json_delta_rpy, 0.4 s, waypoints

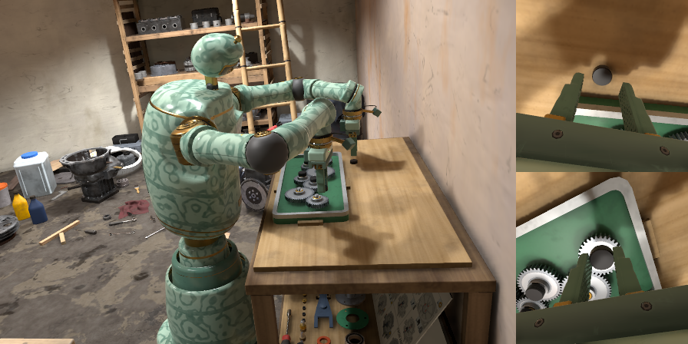R 446 -184 101, -1 0 -100, -19 -98 0, 27. L 559 202 65, 0 0 -100, -11 -99 0, 44. Base. Camera 470 -1356 617, -16 92 -36, 99 13 -11

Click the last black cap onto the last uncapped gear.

{"right": {"position": {"x": -8.8, "y": 4.6, "z": -1.3}, "grip": 0.15}, "left": {"position": {"x": -1.2, "y": -0.6, "z": -7.6}, "rotation": {"roll": 0.0, "pitch": -0.1, "yaw": 0.0}}}
